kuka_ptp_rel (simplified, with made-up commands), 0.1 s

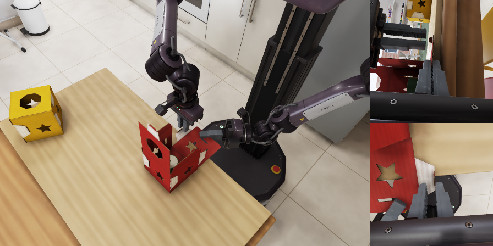R joints 28 21 -57 82 -78 -54 128, 374 -68 792, -1 0 -100, 0 -100 0, 12. L joints -11 15 -52 60 19 45 -74, 341 -9 769, 76 -65 -3, -3 0 -100, 1. Torso joints 845. Base. Camera 763 289 1495, -45 -41 -79, -72 70 5

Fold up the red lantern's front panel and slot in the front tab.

R: PTP_REL {A1 -0.98, A2 3.11, A3 0.29, A4 2.88, A5 2.45, A6 1.18, A7 -3.36}
R: GRIP(35.8)
L: PTP_REL {A1 -1.08, A2 2.60, A3 0.17, A4 5.83, A5 -1.47, A6 -6.25, A7 1.71}
L: GRIP(0.2)
